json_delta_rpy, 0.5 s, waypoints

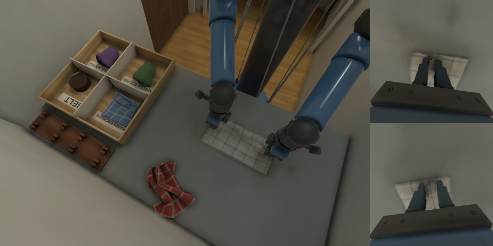R 371 -54 25, 0 0 -100, -100 1 0, 28. L 372 182 24, 0 0 -100, 100 0 0, 18. Base. Camera 664 9 731, -30 -22 -93, -50 86 -4

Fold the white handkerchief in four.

{"right": {"position": {"x": -18.2, "y": 0.3, "z": 0.2}}, "left": {"position": {"x": -18.5, "y": -0.1, "z": 0.7}, "rotation": {"roll": 0.1, "pitch": 0.0, "yaw": 0.0}, "grip": 0.30}, "base": {"forward": 0.0, "left": -0.1, "turn_left": 0.0}}
